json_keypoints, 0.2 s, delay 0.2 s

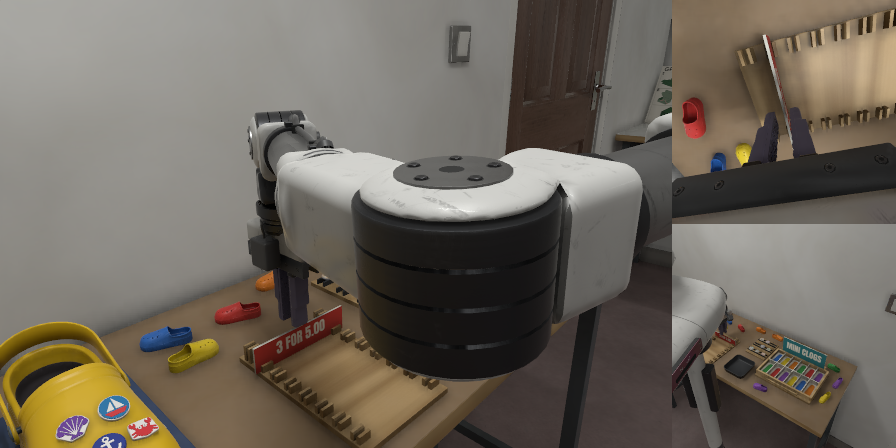R 694 37 68, 0 0 -100, -93 38 0, 16. Base. Camera 403 514 385, 40 -85 -33, -91 -41 -3
{"arm": {"points": [694.2, 36.5, 187.9, 710.5, 30.1, 67.8, 677.3, 43.7, 67.9]}, "base": [0.0, 0.0, 0.000]}

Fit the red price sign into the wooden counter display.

{"arm": {"points": [694.1, 36.6, 168.5, 710.5, 30.2, 48.4, 677.3, 43.8, 48.5]}, "base": [-0.2, 0.0, 0.000]}
